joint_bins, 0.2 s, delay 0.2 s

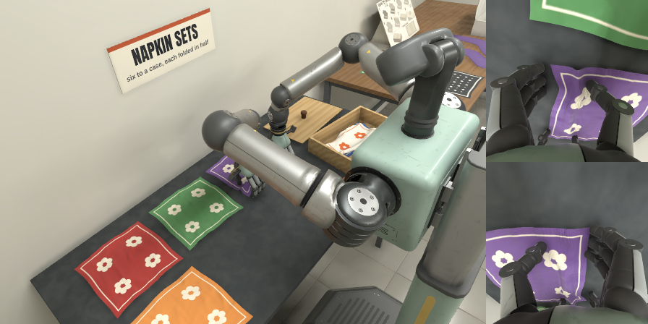R joints 109 20 -125 94 -60 13 -15, 568 -131 20, 5 -1 -100, -100 5 -5, 67, tips 0 -43 145, 23 43 147, 0 42 146, -23 37 146. L joints 109 10 -127 90 -56 16 -8, 564 58 20, 5 0 -100, 100 5 5, 65, tips 0 40 145, 23 -43 147, 0 -43 147, -23 -42 147. Torso joints 650. Base. Camera -122 714 934, 56 -53 -64, -73 -67 -9

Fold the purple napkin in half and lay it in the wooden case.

128 128 128 128 128 128 128 107 128 130 128 128 126 128 128 126 128 128 126 128 128 128 128 128 128 128 128 104 128 126 128 128 129 128 128 130 128 128 130 128 128 128 128 128
